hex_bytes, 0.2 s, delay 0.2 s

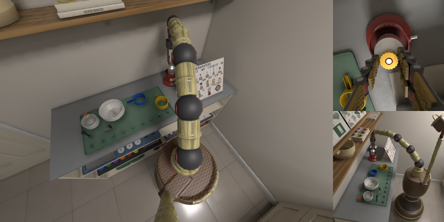R 44 594 873, 0 100 0, 96 0 29, 35. Base. Camera 817, 0 85 53, 100 0 0

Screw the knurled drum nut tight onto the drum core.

7FE8078018007FA68CAEA800800800
